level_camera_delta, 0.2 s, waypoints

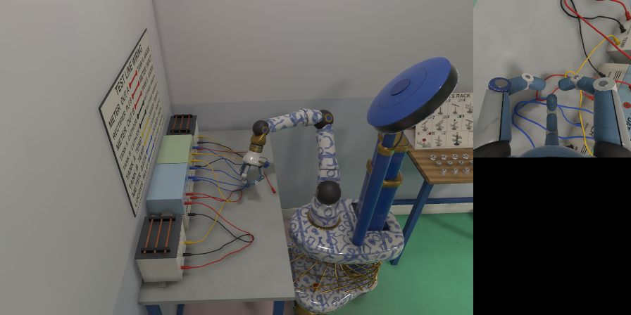R 13 1027 1092, -26 84 -48, -96 -29 2, 23, tips 0 -20 133, 17 10 132, -17 9 133. Base. Camera 1134, -2 63 78, 100 3 0

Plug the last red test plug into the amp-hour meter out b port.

R536515530502471497501t500500500i500500500m500500500 B500500500
